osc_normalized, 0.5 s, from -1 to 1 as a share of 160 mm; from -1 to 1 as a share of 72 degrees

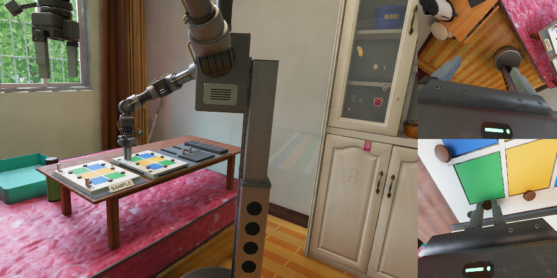R 544 -347 830, 0 0 -100, -81 59 0, 20. L 420 506 1311, 0 0 -100, 0 -100 0, 110. Base. Camera 45 1178 1337, 3 -97 -24, -100 -4 5

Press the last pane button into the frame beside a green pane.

[0.001, 0.001, -0.056, 0.000, 0.000, 0.000, 0.99, 0.000, 0.000, 0.000, 0.000, 0.000, 0.000, -1.00, 0.000, 0.000, -0.001]
